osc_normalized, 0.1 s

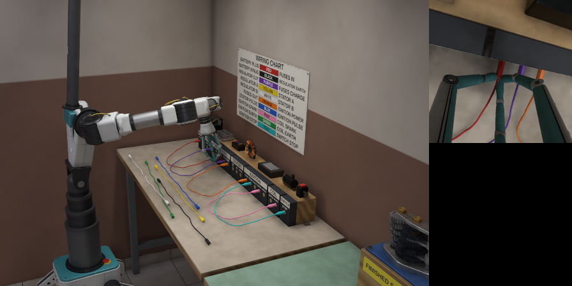R 674 -118 53, 19 -12 -97, -36 -93 4, 1, tips 0 -13 197, 2 2 200, -6 2 201. Base. Camera -429 -2183 997, 44 83 -34, 88 -47 0

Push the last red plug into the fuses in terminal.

[-0.004, 0.001, -0.001, 0.000, 0.000, 0.000, 0.81, 0.000, 0.000, 0.000, 0.000, 0.000, 0.000, 0.000, 0.000, 0.000, 0.000, 0.000, 0.000]
